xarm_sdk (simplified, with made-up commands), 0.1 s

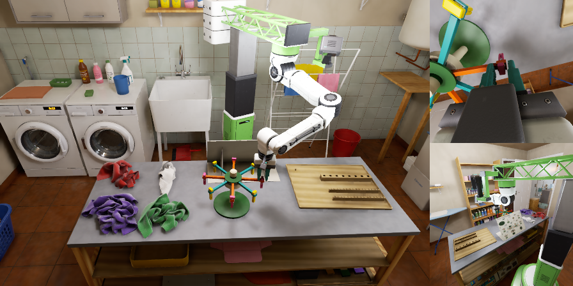R 687 -329 204, 0 0 -100, 52 86 0, 26. Base. Camera 1481 -978 1074, -74 37 -56, 44 90 0
arm.set_servo_cartesian([687.4, -329.1, 204.4, -179.9, -0.1, 148.8])
arm.set_gripper_position(234)
base.move(0.0, 0.0, 0.0)

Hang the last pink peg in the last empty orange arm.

arm.set_servo_cartesian([686.9, -328.4, 220.5, -179.9, -0.1, 148.8])
